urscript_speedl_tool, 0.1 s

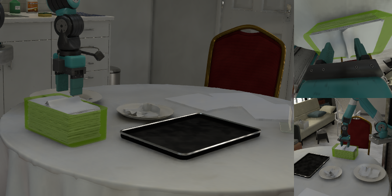R -219 311 1427, 1 100 0, 71 0 -71, 58. Camera 1193, 1 22 97, 100 -4 0

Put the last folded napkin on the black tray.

speedl(in_tool([-0.027, -0.005, 0.056, 0.00, 0.00, 0.00]), a=5)
rq_move(97)
